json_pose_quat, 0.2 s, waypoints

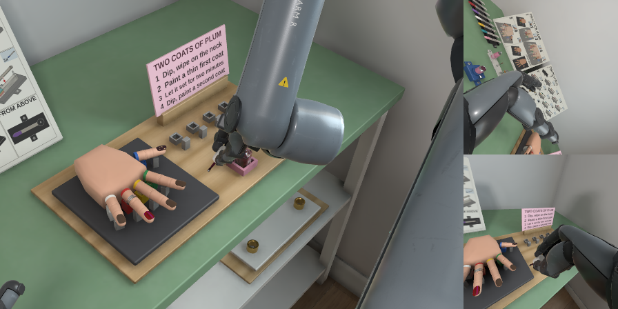R 401 -257 133, 41 11 -91, 46 -88 10, 7, tips 17 34 123, 24 58 125, 6 59 125, -14 43 56. L 441 168 267, 48 -86 15, -86 -43 28, 96, tips 17 13 122, 29 -106 123, 6 -107 125, -18 -107 121. Base. Camera 133 280 702, 31 -65 -69, -87 -49 8
{"right": {"position": [0.401, -0.257, 0.133], "rotation": [0.002, -0.947, -0.240, -0.215], "gripper": 0.007, "thumb": [0.017, 0.034, 0.123], "index": [0.024, 0.058, 0.125], "middle": [0.006, 0.059, 0.125], "ring": [-0.014, 0.043, 0.056]}, "left": {"position": [0.441, 0.168, 0.267], "rotation": [0.472, 0.604, -0.248, 0.592], "gripper": 0.096, "thumb": [0.017, 0.013, 0.122], "index": [0.029, -0.106, 0.123], "middle": [0.006, -0.107, 0.125], "ring": [-0.018, -0.107, 0.121]}, "base": [0.000, 0.000, 0.000]}

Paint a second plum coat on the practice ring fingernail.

{"right": {"position": [0.404, -0.285, 0.136], "rotation": [-0.006, -0.948, -0.279, -0.156], "gripper": 0.000, "thumb": [0.019, 0.054, 0.116], "index": [0.023, 0.047, 0.121], "middle": [0.006, 0.049, 0.121]}}
